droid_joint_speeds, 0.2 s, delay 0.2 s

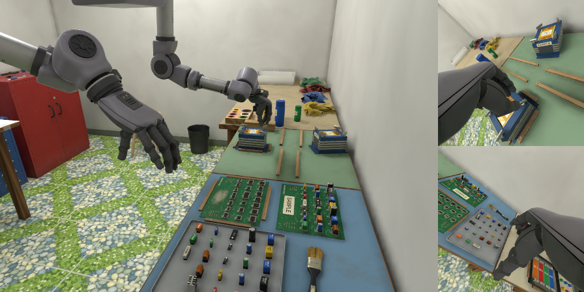R joints -67 54 136 -18 -39 68, 219 -351 1069, 0 0 -100, 100 0 0, 96, tips 15 -12 123, 26 105 124, 5 106 125, -16 106 122, -40 102 103. L joints -12 1 91 -35 -65 76, 362 366 917, 0 0 -100, -44 -90 0, 20, tips 16 -29 125, 22 -66 126, 5 -63 125, -11 -40 63, -27 -38 58. Torso joints 686. Base. Camera 497 -810 1316, -25 88 -40, 96 27 -2

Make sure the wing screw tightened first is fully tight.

[0.00, 0.00, 0.00, 0.00, 0.00, 0.00, 0.00, 0.000, 0.000, 0.000, 0.000, 0.000, 0.000, 0.000, 0.000, 0.000, 0.000, 0.000, 0.000, 0.000, 0.000, 0.000, -0.24, -0.10, 0.73, -0.14, -0.61, 0.07, 0.80, 0.000, 0.000, 0.000, 0.001, 0.008, -0.002, 0.000, 0.000, 0.000, 0.000, 0.000, 0.000, 0.000, 0.000, 0.000, 0.000, 0.000, 0.000, 0.00]
